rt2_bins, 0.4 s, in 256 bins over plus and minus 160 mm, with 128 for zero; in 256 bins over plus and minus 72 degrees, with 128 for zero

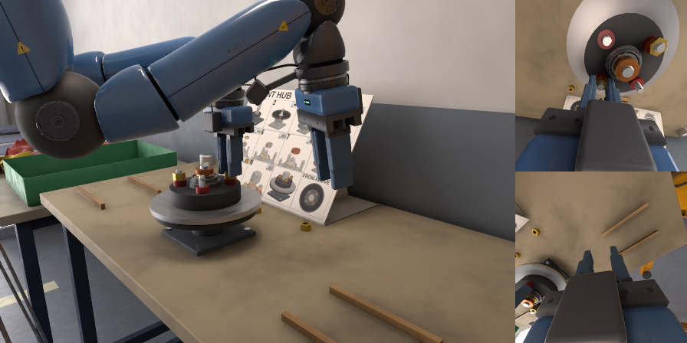R 463 -392 186, 14 -6 -99, -42 -91 0, 34. L 484 -119 140, 0 0 -100, -3 100 0, 20. Base. Camera 32 -735 341, 62 74 -26, 76 -65 -2

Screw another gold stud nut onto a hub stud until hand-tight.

0 128 128 128 128 128 128 163 128 128 128 128 128 85 173 128 128 128
